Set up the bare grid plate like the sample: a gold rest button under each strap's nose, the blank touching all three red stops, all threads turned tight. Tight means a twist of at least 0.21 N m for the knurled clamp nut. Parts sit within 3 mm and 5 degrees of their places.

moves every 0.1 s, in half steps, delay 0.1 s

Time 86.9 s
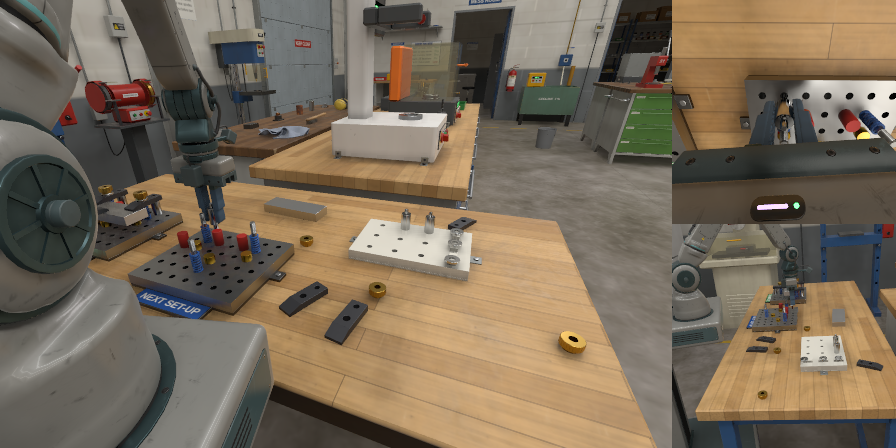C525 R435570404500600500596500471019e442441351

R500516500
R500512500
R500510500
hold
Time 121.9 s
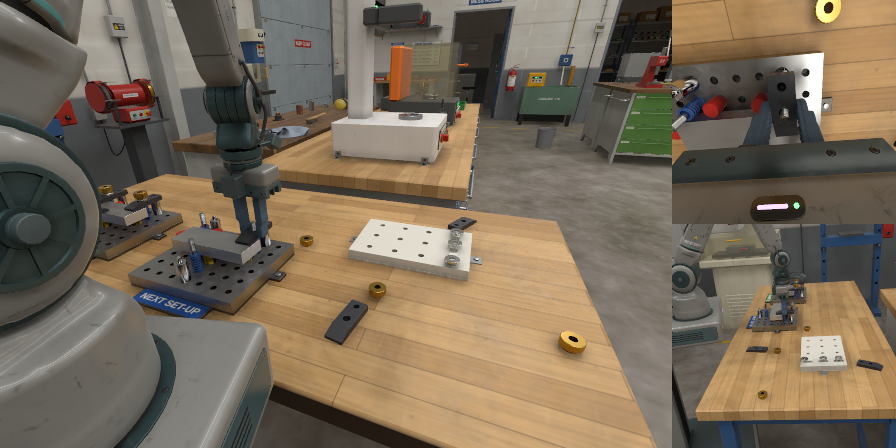C525 R460569386500600500593500462037e457434341

hold
R500490500
R500472500
R511448500
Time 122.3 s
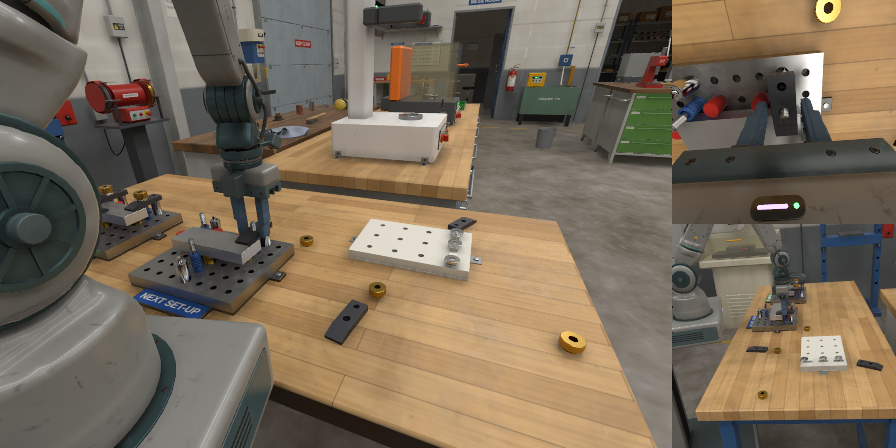C525 R460567386500600500592500462037e457433339

R528426500
R559426499
R594444499
R620468502
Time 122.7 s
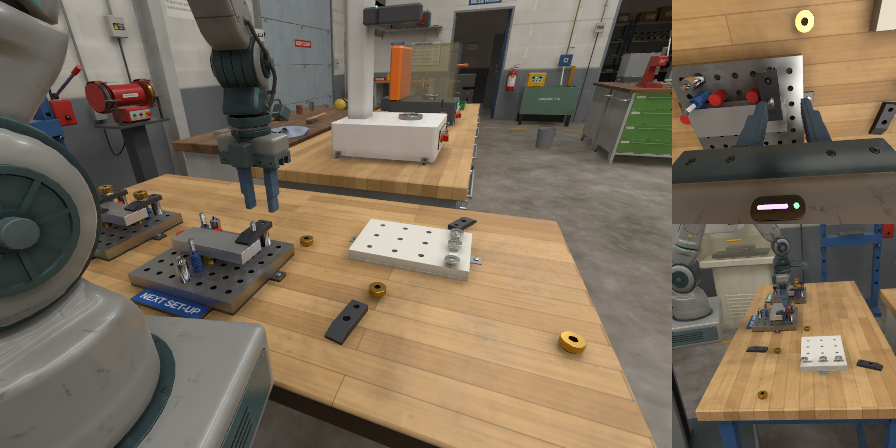C525 R470553386500600500593500462037e459428329

R633484501
R635494500
R635500500
R633504501
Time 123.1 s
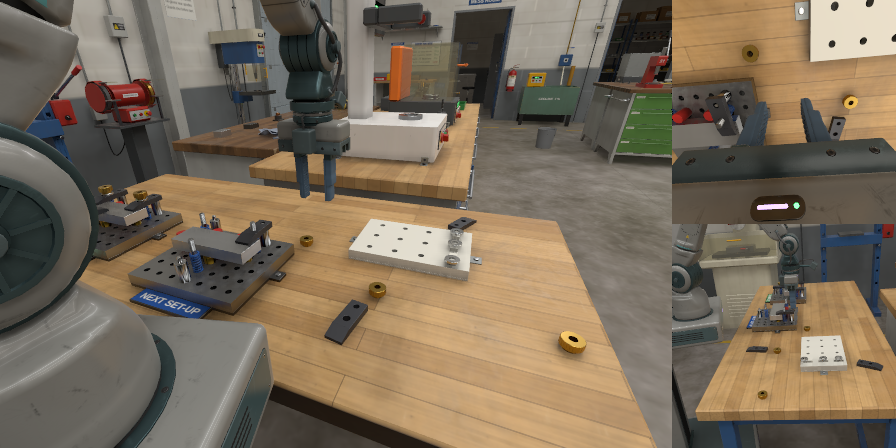C525 R497551386500600500593501462037e469431330

R633510501
R632514499
R631520502
R630526500
